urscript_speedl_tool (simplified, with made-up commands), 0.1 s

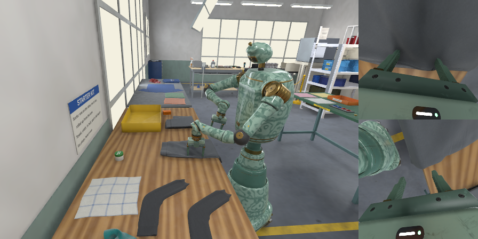R 301 629 1411, -23 97 -2, -97 -23 1, 68. L 128 701 1159, 0 100 0, 100 0 -7, 90. Base. Camera 1518, 1 36 93, 100 -2 0

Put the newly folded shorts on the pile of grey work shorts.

right: speedl(in_tool([0.033, 0.102, -0.019, 0.48, -0.05, 0.12]), a=5)
right: rq_move(88)
left: speedl(in_tool([0.000, 0.000, 0.000, 0.00, 0.00, 0.00]), a=5)
left: rq_move(46)
set_base([0.000, 0.000, 0.00])
